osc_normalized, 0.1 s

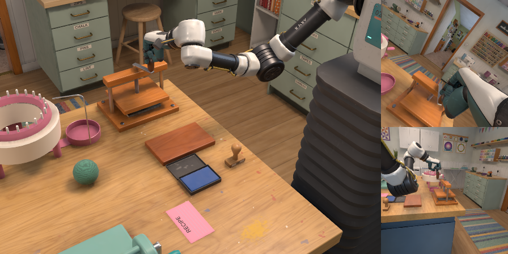R 491 -508 232, 15 -31 -94, 14 -93 33, 0, tips 21 44 81, 17 48 124, 6 43 74, -10 40 67, -22 39 60. Camera 1086 591 946, -45 -64 -62, -83 56 2

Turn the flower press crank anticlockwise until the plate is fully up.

[-0.106, -0.094, -0.001, 0.000, 0.000, 0.000, 1.00, 0.000, 0.000, 0.000, -0.004, 0.010, 0.005, 0.000, 0.000, 0.000, 0.000, 0.000, 0.000, 0.000, 0.000, 0.000]
